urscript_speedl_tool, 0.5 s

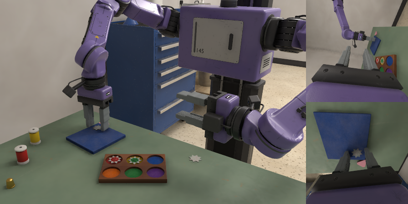R -169 386 771, 0 100 0, -89 0 46, 45. L 72 251 599, -77 0 64, 0 100 0, 40. Camera 1211, 0 38 93, 100 -1 0

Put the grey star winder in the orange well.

speedl(in_tool([0.001, 0.000, 0.003, 0.00, 0.00, 0.00]), a=5) # right
rq_move(132) # right
speedl(in_tool([0.000, 0.000, 0.000, 0.00, 0.00, 0.00]), a=5) # left
rq_move(147) # left
